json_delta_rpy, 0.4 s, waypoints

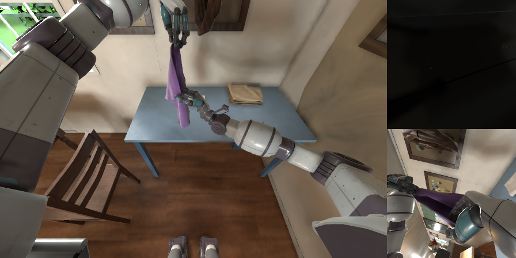R 627 72 1176, -9 92 37, 100 10 -1, 17, tips 22 38 153, 30 75 155, 6 76 154. L 703 65 1366, -19 -6 -98, 66 73 -17, 0, tips 22 -42 155, 29 -61 154, 6 -59 154. Base. Head 0 50. Camera 104 0 1544, 64 0 -77, 0 -100 0

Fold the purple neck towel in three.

{"right": {"position": {"x": 6.0, "y": 0.0, "z": 0.0}, "rotation": {"roll": 0.0, "pitch": 0.0, "yaw": -0.5}, "grip": 0.04, "thumb": {"thumb_x": -0.5, "thumb_y": 5.7, "thumb_z": 0.0}, "index": {"index_x": 0.0, "index_y": -8.0, "index_z": 0.1}, "middle": {"middle_x": 0.0, "middle_y": -8.0, "middle_z": 0.1}}, "left": {"position": {"x": 0.8, "y": 0.3, "z": 0.6}, "rotation": {"roll": 0.0, "pitch": 0.0, "yaw": 0.5}, "thumb": {"thumb_x": 1.2, "thumb_y": -24.3, "thumb_z": -8.0}, "index": {"index_x": 0.0, "index_y": 10.9, "index_z": -4.9}, "middle": {"middle_x": 0.2, "middle_y": 4.2, "middle_z": -2.3}}, "base": {"forward": -0.4, "left": 0.7, "turn_left": 0.0}, "head": {"pan": 0.8, "tilt": -0.1}}
